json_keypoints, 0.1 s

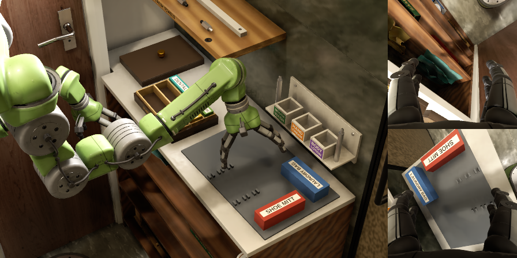R 615 -242 921, 15 -31 -94, -88 38 -27, 126, tips 18 -82 142, 18 82 142, -18 81 142, -18 -82 142. L 349 205 771, 37 1 -93, -70 66 -27, 126, tips 18 74 147, 18 -74 147, -18 -74 147, -18 74 147. Base. Camera -105 -1255 2152, 35 65 -68, 88 -48 -1
{"right": {"points": [597.3, -204.4, 1033.6, 680.0, -269.4, 940.5, 550.7, -213.7, 901.4], "thumb": [18.4, -81.7, 142.0], "index": [18.4, 81.6, 142.4], "middle": [-18.4, 81.3, 142.5], "ring": [-18.4, -81.6, 142.1]}, "left": {"points": [304.8, 203.2, 882.4, 297.6, 252.5, 751.1, 400.4, 156.6, 790.7], "thumb": [18.4, 74.0, 146.6], "index": [18.4, -74.1, 146.5], "middle": [-18.4, -74.1, 146.5], "ring": [-18.4, 74.1, 146.5]}, "base": [0.0, 0.0, 0.000]}

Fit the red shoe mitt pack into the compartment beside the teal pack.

{"right": {"points": [605.1, -249.8, 1028.2, 687.0, -309.8, 931.3, 547.6, -278.3, 903.4], "thumb": [18.4, -81.6, 142.0], "index": [18.4, 81.7, 142.3], "middle": [-18.4, 81.8, 141.9], "ring": [-18.4, -81.7, 142.0]}, "left": {"points": [304.8, 203.3, 882.3, 297.7, 252.8, 751.0, 400.5, 156.8, 790.5]}, "base": [0.0, 0.1, 0.000]}
